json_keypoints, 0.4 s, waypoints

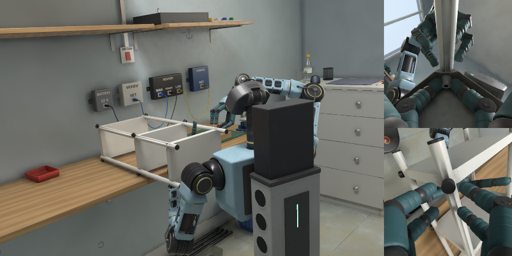R 321 -6 992, -10 68 -72, 7 73 68, 26, tips 18 -21 131, 19 21 131, -19 20 131, -19 -20 131. L 313 34 959, -21 -70 68, -19 71 68, 112, tips 19 92 115, 19 -92 115, -19 -14 131, -19 10 131. Base. Camera -992 760 1346, 87 -43 -23, -45 -89 -8
{"right": {"points": [333.5, -88.2, 1078.9, 319.3, -23.4, 976.3, 322.8, 10.5, 1007.6], "thumb": [18.3, -21.1, 130.9], "index": [18.6, 21.4, 131.1], "middle": [-18.6, 20.3, 131.0], "ring": [-18.6, -20.3, 131.1]}, "left": {"points": [337.4, 117.8, 877.4, 300.3, 80.4, 1003.7, 325.2, -13.3, 914.6], "thumb": [19.0, 92.3, 115.0], "index": [18.6, -91.7, 115.2], "middle": [-18.6, -14.3, 131.2], "ring": [-18.6, 9.9, 131.0]}, "base": [0.0, 0.0, 0.000]}

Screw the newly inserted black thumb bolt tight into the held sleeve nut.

{"right": {"points": [330.2, -83.7, 1084.3, 332.4, -1.6, 993.8, 293.4, 10.4, 1015.5], "thumb": [18.3, -21.0, 131.0], "index": [18.6, 21.4, 131.2], "middle": [-18.6, 20.1, 130.6], "ring": [-18.6, -20.1, 130.8]}, "left": {"points": [339.0, 117.4, 878.3, 302.0, 80.0, 1004.7, 326.8, -13.8, 915.6], "index": [18.6, -91.8, 115.0], "middle": [-18.6, -2.7, 126.8], "ring": [-18.6, -2.5, 125.3]}, "base": [0.1, -0.1, 0.000]}
